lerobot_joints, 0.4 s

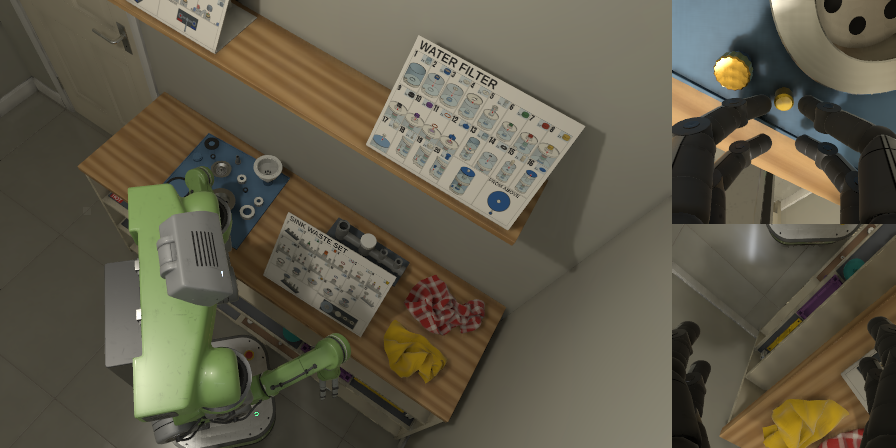R joints -11 -52 92 79 105 165 26, 361 -140 191, 0 0 -100, 0 100 0, 126, tips 18 -74 147, 18 74 147, -18 74 147, -18 -74 147. L joints 94 -35 74 55 132 129 -148, 53 503 31, -2 -15 -99, 99 -14 0, 20, tips 19 18 146, 18 -18 146, -18 -18 147, -18 18 147. Torso joints 774. Base. Camera 151 -428 1775, 20 43 -88, 97 -20 12
{"right_j1.pos": -11.4, "right_j2.pos": -52.4, "right_j3.pos": 91.6, "right_j4.pos": 79.1, "right_j5.pos": 104.7, "right_j6.pos": 165.0, "right_j7.pos": 26.2, "right_grip.pos": 100, "right_thumb_x.pos": 18.4, "right_thumb_y.pos": -73.8, "right_thumb_z.pos": 146.7, "right_index_x.pos": 18.4, "right_index_y.pos": 73.7, "right_index_z.pos": 146.7, "right_middle_x.pos": -18.4, "right_middle_y.pos": 73.7, "right_middle_z.pos": 146.7, "right_ring_x.pos": -18.4, "right_ring_y.pos": -73.7, "right_ring_z.pos": 146.7, "left_j1.pos": 93.6, "left_j2.pos": -35.3, "left_j3.pos": 74.1, "left_j4.pos": 55.3, "left_j5.pos": 132.0, "left_j6.pos": 128.6, "left_j7.pos": -147.8, "left_grip.pos": 16, "left_thumb_x.pos": 18.7, "left_thumb_y.pos": 18.1, "left_thumb_z.pos": 146.4, "left_index_x.pos": 18.4, "left_index_y.pos": -17.8, "left_index_z.pos": 146.3, "left_middle_x.pos": -18.4, "left_middle_y.pos": -17.9, "left_middle_z.pos": 146.5, "left_ring_x.pos": -18.4, "left_ring_y.pos": 18.0, "left_ring_z.pos": 146.5, "t1.pos": 773.8, "forward.pos": 0.0, "left.pos": 0.0, "turn_left.pos": 0.0}

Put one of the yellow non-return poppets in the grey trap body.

{"right_j1.pos": -11.4, "right_j2.pos": -52.4, "right_j3.pos": 91.6, "right_j4.pos": 79.1, "right_j5.pos": 104.7, "right_j6.pos": 165.0, "right_j7.pos": 26.2, "right_grip.pos": 100, "right_thumb_x.pos": 18.4, "right_thumb_y.pos": -73.8, "right_thumb_z.pos": 146.7, "right_index_x.pos": 18.4, "right_index_y.pos": 73.6, "right_index_z.pos": 146.7, "right_middle_x.pos": -18.4, "right_middle_y.pos": 73.6, "right_middle_z.pos": 146.7, "right_ring_x.pos": -18.4, "right_ring_y.pos": -73.6, "right_ring_z.pos": 146.7, "left_j1.pos": 93.6, "left_j2.pos": -35.1, "left_j3.pos": 73.0, "left_j4.pos": 55.6, "left_j5.pos": 132.7, "left_j6.pos": 127.5, "left_j7.pos": -147.0, "left_grip.pos": 16, "left_thumb_x.pos": 18.6, "left_thumb_y.pos": 18.2, "left_thumb_z.pos": 146.4, "left_index_x.pos": 18.4, "left_index_y.pos": -18.5, "left_index_z.pos": 146.4, "left_middle_x.pos": -18.4, "left_middle_y.pos": -17.6, "left_middle_z.pos": 146.7, "left_ring_x.pos": -18.4, "left_ring_y.pos": 17.7, "left_ring_z.pos": 146.6, "t1.pos": 773.8, "forward.pos": 0.0, "left.pos": 0.0, "turn_left.pos": 0.0}
